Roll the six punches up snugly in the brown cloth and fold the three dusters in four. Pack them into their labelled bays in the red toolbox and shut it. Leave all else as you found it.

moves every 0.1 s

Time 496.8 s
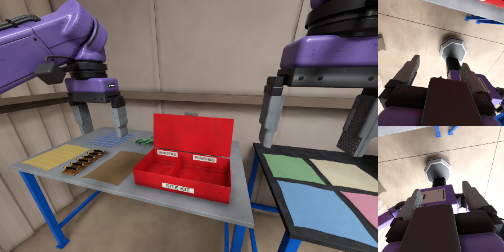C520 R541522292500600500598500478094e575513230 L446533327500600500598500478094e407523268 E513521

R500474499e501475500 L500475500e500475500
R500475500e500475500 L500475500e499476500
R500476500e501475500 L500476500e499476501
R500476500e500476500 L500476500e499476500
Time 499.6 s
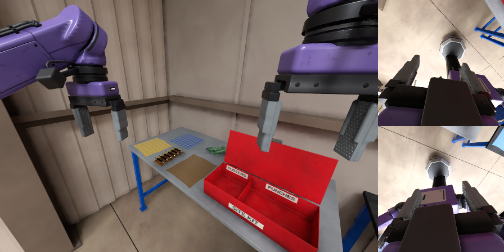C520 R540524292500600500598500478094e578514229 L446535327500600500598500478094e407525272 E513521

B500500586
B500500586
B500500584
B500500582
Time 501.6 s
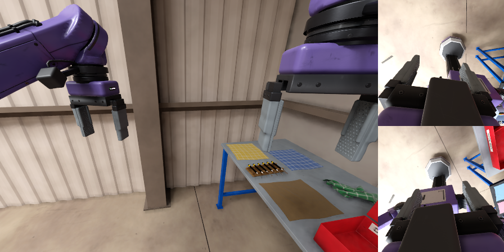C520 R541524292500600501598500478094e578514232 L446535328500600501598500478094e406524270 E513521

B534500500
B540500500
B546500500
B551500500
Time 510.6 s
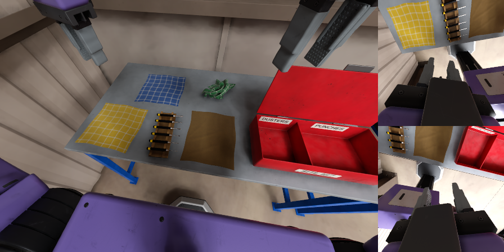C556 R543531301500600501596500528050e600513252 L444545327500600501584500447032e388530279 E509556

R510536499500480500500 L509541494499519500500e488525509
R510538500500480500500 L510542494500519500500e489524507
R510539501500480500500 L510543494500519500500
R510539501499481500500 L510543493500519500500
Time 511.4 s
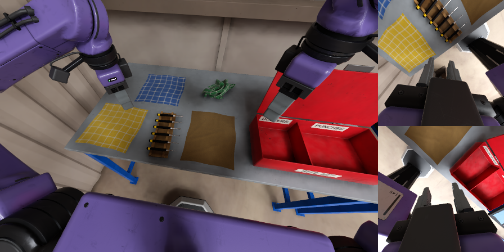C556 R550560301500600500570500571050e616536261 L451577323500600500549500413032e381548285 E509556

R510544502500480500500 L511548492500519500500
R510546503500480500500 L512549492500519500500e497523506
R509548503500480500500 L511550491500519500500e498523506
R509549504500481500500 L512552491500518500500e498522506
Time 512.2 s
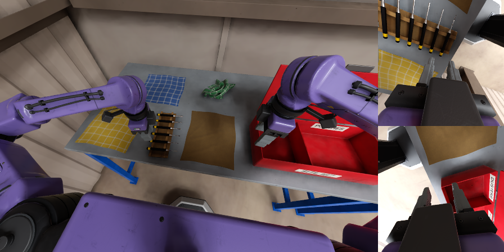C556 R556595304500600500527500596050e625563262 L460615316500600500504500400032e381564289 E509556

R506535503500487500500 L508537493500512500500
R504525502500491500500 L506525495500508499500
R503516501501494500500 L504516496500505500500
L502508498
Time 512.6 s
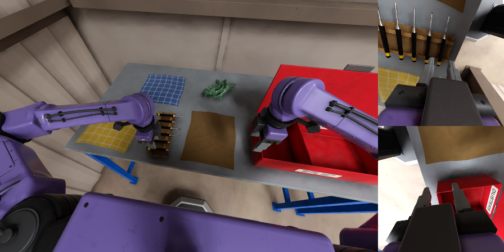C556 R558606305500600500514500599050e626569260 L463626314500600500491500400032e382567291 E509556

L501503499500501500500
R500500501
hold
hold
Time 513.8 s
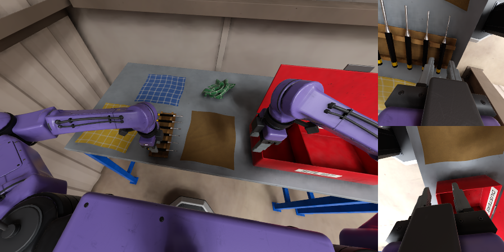C556 R558607306500600500513500599050e627570260 L463636314500600499490499400032e382570292 E509556

L500519500
L500515500
L500511500
L500507500
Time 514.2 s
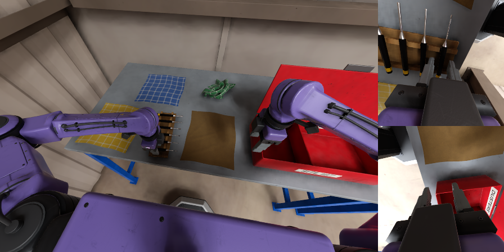C556 R558607306500600500513500599050e627570260 L463641314500600500490500400032e383573292 E509556

hold
hold
hold
L500500499500500500493
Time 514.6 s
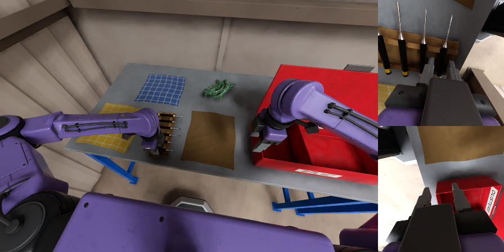C556 R558607306500600500513500599050e627570260 L463642314500600500490500400030e383574292 E509556

hold
L500500500500500500493
hold
L500499500500500500493
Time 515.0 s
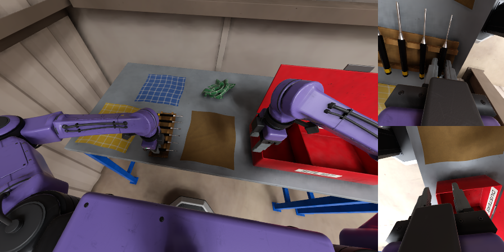C556 R558607306500600500513500599050e627570260 L463642314500600500490500400012e383574292 E509556

hold
L500500500500500500496
L500500500
L500500500500500500496
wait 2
L500498500
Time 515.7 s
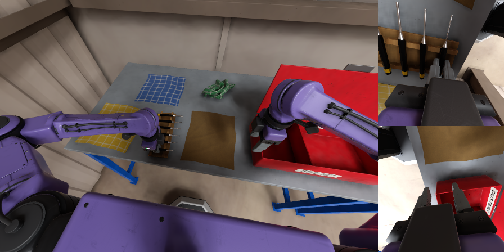C556 R558607306500600500513500599050e627570260 L463642314500600500490500400012e383574292 E509556

L500495500
L500491500
L501487500
L508484500
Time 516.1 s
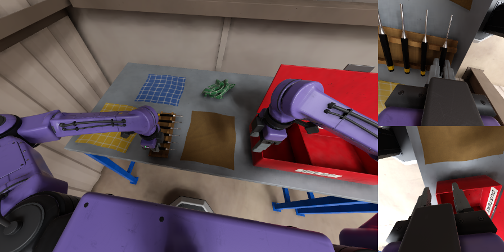C556 R558607306500600500513500599050e627570260 L463638314500600500490500400012e383572292 E509556

L518483501500501500500
L533486503500502500500e526496527
L544490505500502500500e536497535
L550494506500502500500e544498537
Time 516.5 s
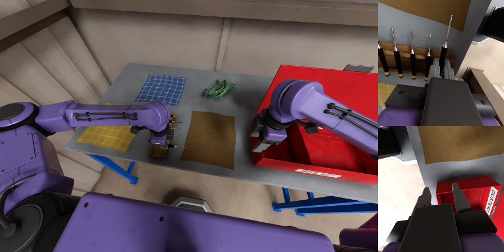C556 R558607306500600500513500599050e627570260 L475634316499600500488500401012e391571301 E509556

L552496505500502499500e548497533
L552498505501502499500e548499530
L552500504501502499500e549500525
L552504505501502499500e550502522
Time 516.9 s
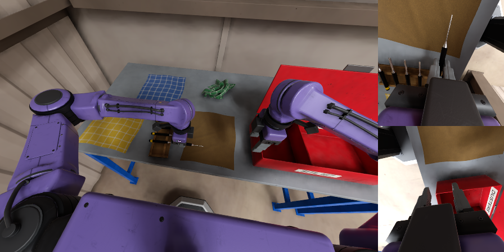C556 R558607306500600500513500599050e627570260 L494633317499600500486500401012e409570313 E509556

L552507505500503499500e550504518
L551510506e550507514
L549513505500502499500e548510509
Re501500501 L541516504501502499500e541512506
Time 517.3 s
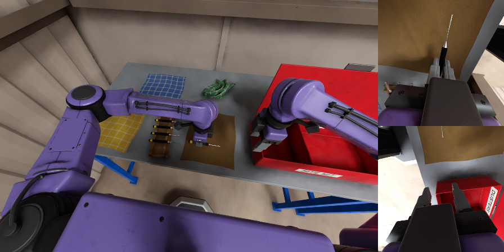C556 R558607306500600500513500599050e626571260 L513637319499600499483499401012e427572318 E509556

L531517503e530514502
Re501503501 L517518502e518512501
L507514502e508508500
L500512501e502507500
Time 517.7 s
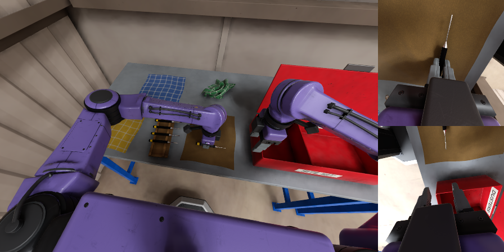C556 R558607306500600500513500599050e627570260 L519643320500600500482500402012e436575319 E509556

L499508500e498507499
L499506500e499506499
L500503500e500501500
L500502500e501502500
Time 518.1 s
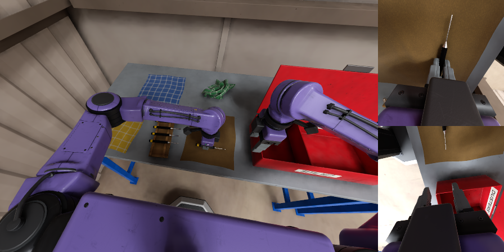C556 R558607306500600500513500599050e627570260 L519646320500600500482500402012e436578319 E509556

hold
hold
hold
hold
L500501500
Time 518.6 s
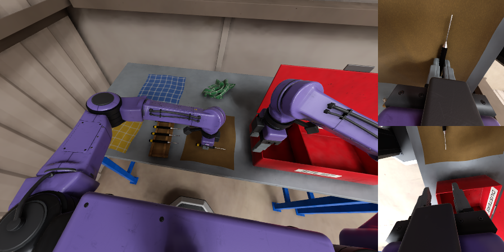C556 R558607306500600500513500599050e627570260 L519645320500600500482500402012e436578319 E509556

L500502500
hold
hold
hold
L500500500500500500516
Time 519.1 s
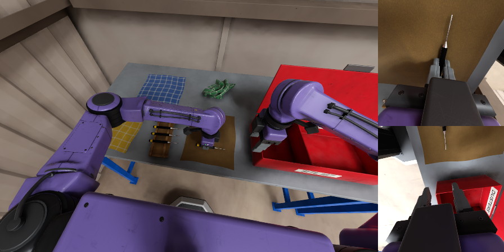C556 R558607306500600500513500599050e627570260 L519646320500600500482500402012e436578319 E509556

hold
hold
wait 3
L500498500
L500496500
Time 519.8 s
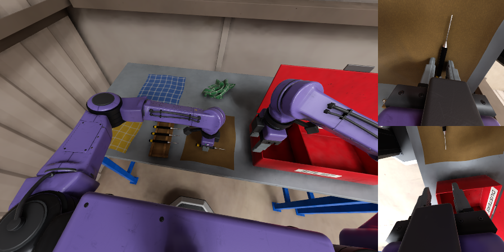C556 R558607306500600500513500599050e627570260 L519646320500600500482500402028e436578319 E509556

L500492500
L498488500
L491481500
L481476501
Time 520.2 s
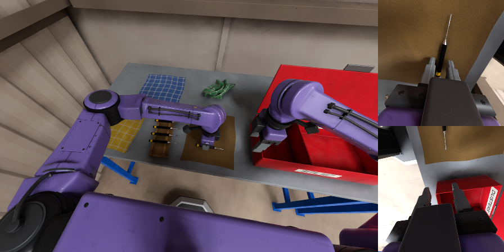C556 R558607306500600500513500599050e626570260 L518642320500600500482500402028e435575319 E509556

L467476502500499500500e468485497
L455479503500498500500e456489493
L448484504499497500500e449493489
L445487504499497500500e448492484
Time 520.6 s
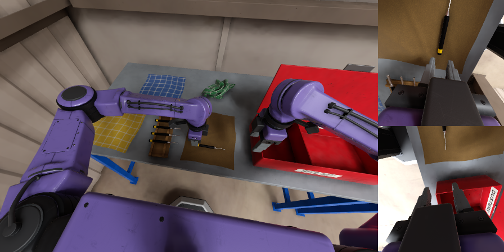C556 R558607306500600500513500599050e627570260 L504634321501600501484501401028e420571317 E509556

L444494504499497501500e447496480
L444499504e450500477
L444503504500498501500e451503473
L444506504500498501500e451504468
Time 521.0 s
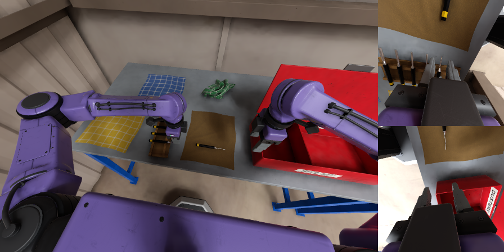C556 R558607306500600500513500599050e627570260 L483632323501600500487501401028e401570308 E509556

L444510504500497501500e456506466
L448513503499497501500e461506466
L463516502e474507475
L481517501
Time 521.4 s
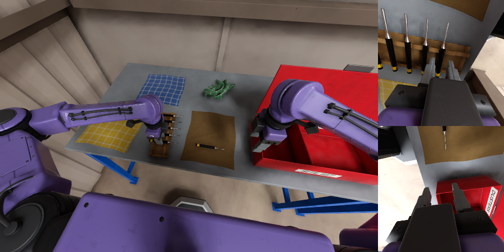C556 R558607306500600500513500599050e627570260 L465636324501600500490500400028e386572296 E509556

L495515501
L499512501
L500508500
L500505500
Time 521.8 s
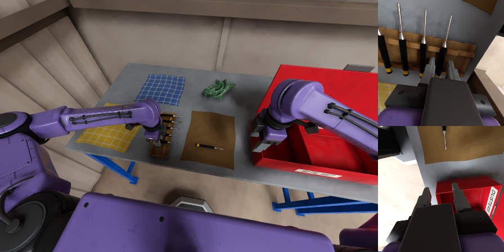C556 R558607306500600500513500599050e626570260 L463641324500600500490500400028e385574296 E509556

L500502500
hold
hold
L500500500500500500493
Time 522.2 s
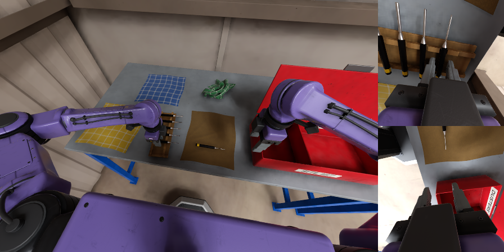C556 R558607306500600500513500599050e627570260 L464642324500600500490500400028e386574296 E509556

hold
L500500500500500500493
hold
L500500500500500500495
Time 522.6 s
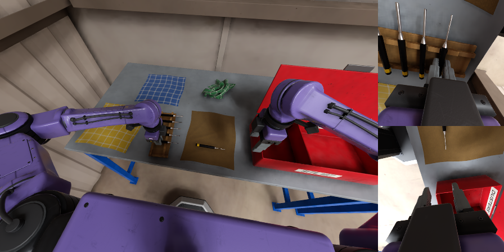C556 R558607306500600500513500599050e627570260 L464642324500600500490500400014e386574296 E509556

hold
hold
hold
L500498500500500500496
L500495500
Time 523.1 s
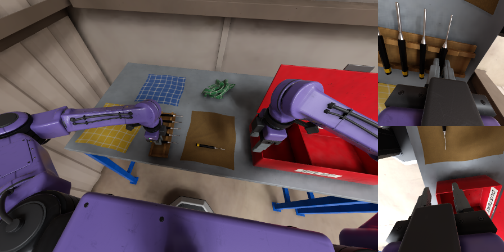C556 R558607306500600500513500599050e627570260 L464642324500600500490500400012e386574296 E509556

L500491499
L501487499
L508484500
L518483501500501500500
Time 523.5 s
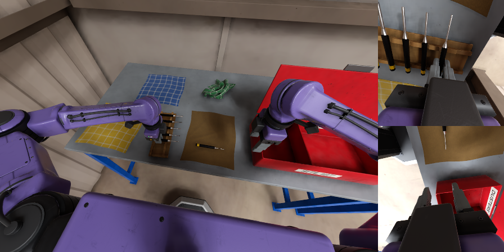C556 R558607306500600500513500599050e627570260 L465637324500600500490500400012e386572296 E509556

L533486501e526496524
L544490502500502500500e535499530
L551494502500502500500
L553496502501503499500
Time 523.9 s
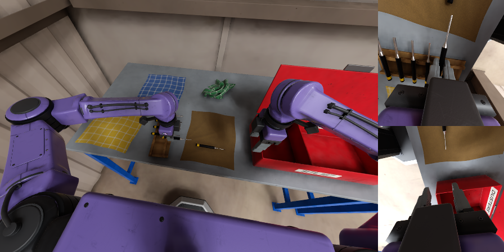C556 R558607306500600500513500599050e627570260 L481633325499600500488500401012e397571306 E509556

L552498501
L552500501500503499500e548500524
L552504502e548505519
L552508502500502500500e549508516
